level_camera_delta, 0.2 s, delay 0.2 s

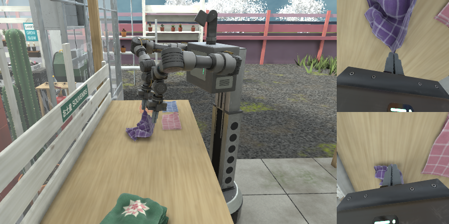R -166 558 1535, -17 98 -7, 92 18 34, 2. L -82 558 1311, -17 98 -6, 92 18 34, 2. Base. Camera 1486, 0 36 93, 100 0 0

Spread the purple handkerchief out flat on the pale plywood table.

R534539513497500509498 L534538513497500509498 B500500500
